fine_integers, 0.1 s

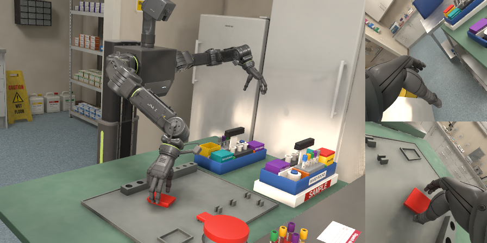R 606 -549 36, -1 0 -100, 17 -98 0, 66, tips 13 0 104, 20 78 105, 5 79 106, -9 34 55, -18 33 50. L 456 358 230, 0 0 -100, -100 0 0, 81, tips 13 10 103, 18 -89 104, 3 -90 105, -11 -90 102, -24 -88 86. Base. Camera 1218 -1386 552, -54 80 -27, 81 58 9
60556,-54898,3565,-31255,-2720,85,6567,1274,-2,10448,1991,7785,10536,506,7865,10555,-858,3429,5549,-1817,3251,5033,45631,35826,22959,22201,-22196,-11,8060,1263,1038,10329,1773,-8906,10424,336,-8955,10524,-1054,-9012,10210,-2365,-8788,8574,0,0,0

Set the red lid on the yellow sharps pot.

60520,-54871,2250,-31254,-2718,69,5706,1271,501,10447,1995,7282,10536,506,7406,10556,-861,3433,5549,-1794,3292,5018,45620,35836,22955,22197,-22192,-3,8060,1263,1038,10329,1773,-8906,10424,336,-8955,10524,-1054,-9011,10210,-2365,-8788,8574,-10,-11,-1
